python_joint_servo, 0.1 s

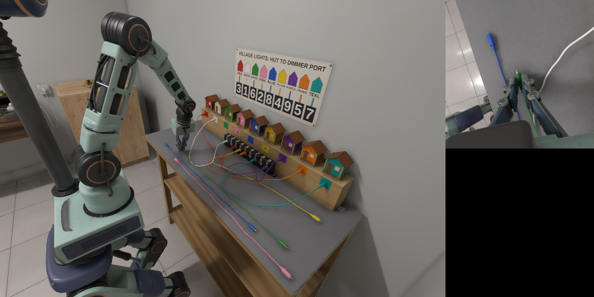R joints -7 22 19 122 22 30 -83, 396 253 38, 1 34 -94, 100 -3 0, 11. Torso joints 281. Base. Camera 51 -600 598, 49 69 -53, 82 -57 2
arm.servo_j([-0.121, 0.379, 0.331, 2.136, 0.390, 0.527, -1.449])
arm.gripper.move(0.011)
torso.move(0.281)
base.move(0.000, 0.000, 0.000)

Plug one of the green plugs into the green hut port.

arm.servo_j([-0.171, 0.319, 0.282, 2.122, 0.379, 0.558, -1.287])
arm.gripper.move(0.006)
